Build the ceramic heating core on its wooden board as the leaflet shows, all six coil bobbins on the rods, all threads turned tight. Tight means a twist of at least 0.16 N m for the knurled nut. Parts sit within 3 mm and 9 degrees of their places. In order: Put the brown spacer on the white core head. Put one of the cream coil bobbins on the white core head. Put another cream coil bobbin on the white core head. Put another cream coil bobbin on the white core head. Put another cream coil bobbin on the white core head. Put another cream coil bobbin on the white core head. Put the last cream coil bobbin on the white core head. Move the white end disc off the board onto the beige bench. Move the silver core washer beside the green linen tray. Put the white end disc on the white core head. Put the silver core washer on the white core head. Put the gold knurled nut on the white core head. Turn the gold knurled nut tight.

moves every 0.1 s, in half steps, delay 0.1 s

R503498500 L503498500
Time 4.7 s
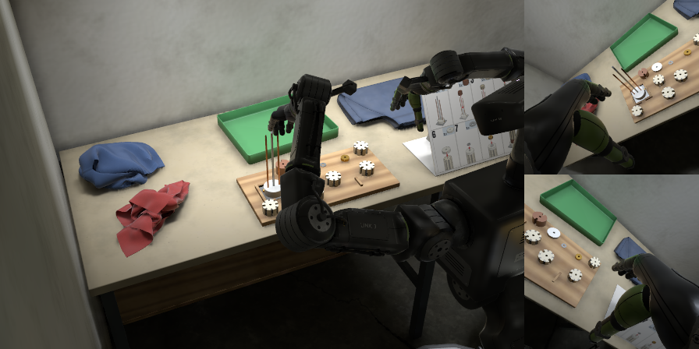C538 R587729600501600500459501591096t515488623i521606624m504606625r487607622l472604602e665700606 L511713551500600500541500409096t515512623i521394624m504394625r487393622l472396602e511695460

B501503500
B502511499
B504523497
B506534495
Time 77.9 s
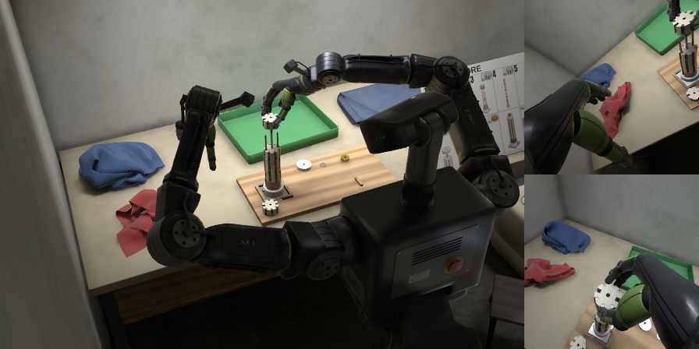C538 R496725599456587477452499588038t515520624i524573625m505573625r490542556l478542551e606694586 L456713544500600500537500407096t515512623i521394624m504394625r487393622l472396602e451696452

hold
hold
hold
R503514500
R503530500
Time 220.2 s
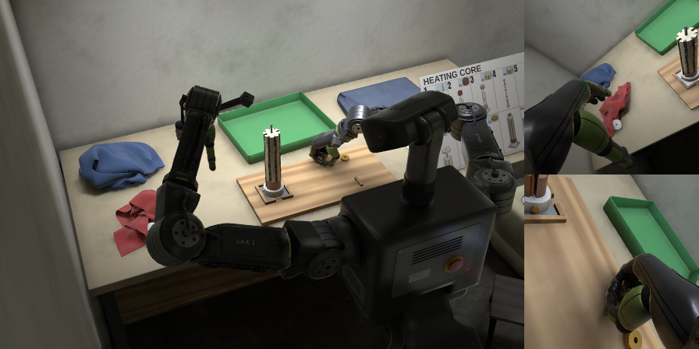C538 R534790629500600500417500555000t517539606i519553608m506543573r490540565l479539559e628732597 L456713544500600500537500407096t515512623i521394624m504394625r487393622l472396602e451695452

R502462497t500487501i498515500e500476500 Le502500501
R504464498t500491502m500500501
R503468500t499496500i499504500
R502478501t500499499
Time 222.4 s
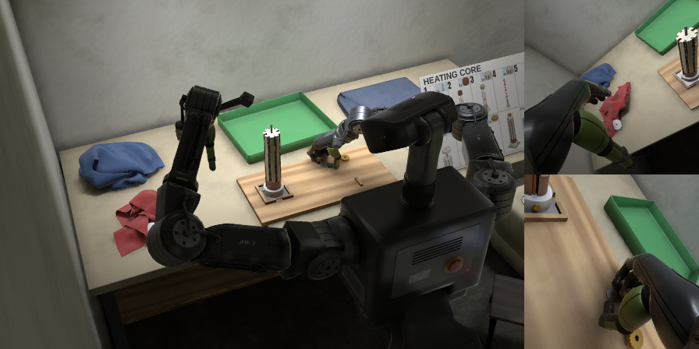C538 R535791629500600500417500555011t517528606i517566608m506543574r490540566l479539560e629734597 L456713544500600500537500407096t515512623i521394624m504394625r487393622l472396602e451696452

Rt500501500i500495500
Rt500497500i501495500
Rt500496500i501495500
Ri501495500
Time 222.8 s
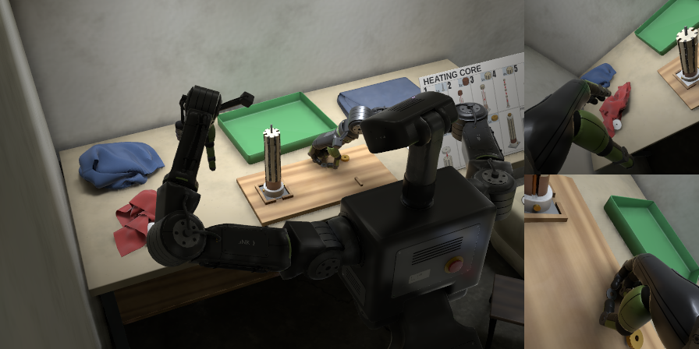C538 R535791629500600500417500555009t517528606i518561608m506543574r490540566l479539560e629734597 L456713544500600500537500407096t515512623i521394624m504394625r487393622l472396602e451696452

Ri501495500
Ri500495500
Ri500495500
Rt500501500i500499500
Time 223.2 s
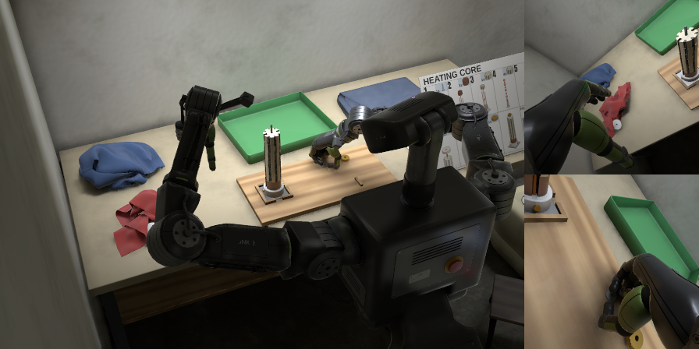C538 R535791629500600500417500555009t517525606i519555608m506543574r490540566l479539560e629734597 L456713544500600500537500407096t515512623i521394624m504394625r487393622l472396602e451696452

Rt500504499i500498498m500500499r500500499l500500499
Rt501505499i501497498m500500497r500500497l501500497
Rt500505499
Rt500503499i500497499m500500497r500500497
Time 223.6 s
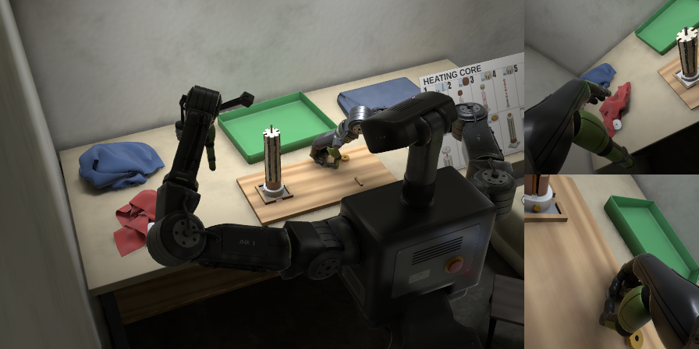C538 R535791629500600500417500555002t518530606i520551606m506543572r490540564l479539557e629734597 L456713544500600500537500407096t515512623i521394624m504394625r487393622l472396602e451696452

Rt500504501i500500502m500500503r500500503l500500502
Rt500504501i500500502r500500503
Rt500504501
Rt500504500l500500501
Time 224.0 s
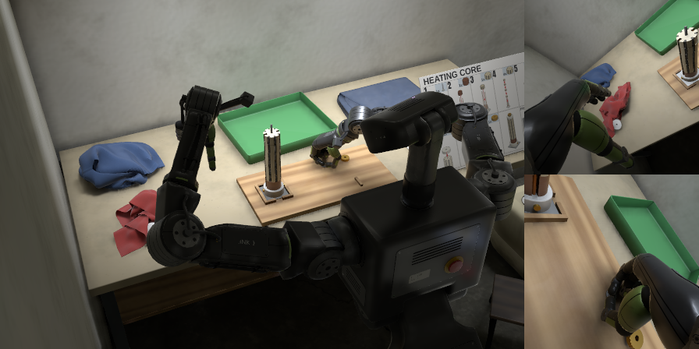C538 R535791629500600500417500555000t518535606i520551608m506543574r490540566l479539559e629734597 L456713544500600500537500407096t515512623i521394624m504394625r487393622l472396602e451696452

Rt500505500
Rt500505500
Rt500505500
Rt500505500
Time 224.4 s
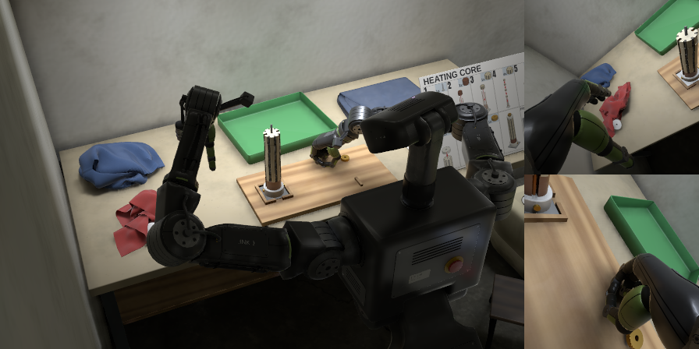C538 R535791629500600500417500555000t517540607i520551608m506543575r490540566l479539559e629734597 L456713544500600500537500407096t515512623i521394624m504394625r487393622l472396602e451696452

R501498498t500502498i500498498m500500499r500500499l500500499
Ri500497498m500500497r500500498l500500498
Rt500502498r500500497l501500497
R501498498t501502499m500500497r500500497
Rm500500497l500501498
Rm500500497r500501498
Rl500501499
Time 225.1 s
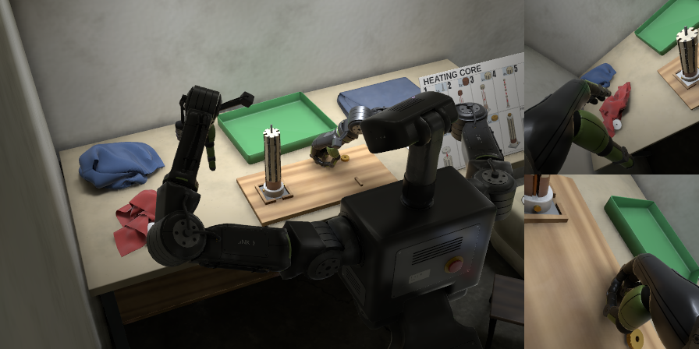C538 R535791629500600500417500555000t517539606i519551608m507544571r490540563l479539556e628734597 L456713544500600500537500407096t515512623i521394624m504394625r487393622l472396602e451696452

Ri500499499
R503496500t500502499
R503484500t500497500i500504500m500500501
R503472500t500490500i499513500m500500502r500500502l500499502
R501464498t499485500i498517500m500499504l500498503
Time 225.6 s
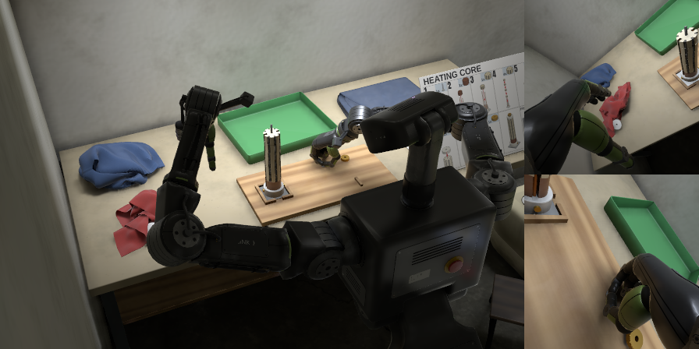C538 R535790629500600500417500555000t517539606i519552608m507544569r490541561l479540555e628733597 L456713544500600500537500407096t515512623i521394624m504394625r487393622l472396602e451696452

R501462498i498516500e498476499
R503462500i499508500m500500503r500500502l500500502
R503468500t500497500i499503500
R501480498r500500502l500501501
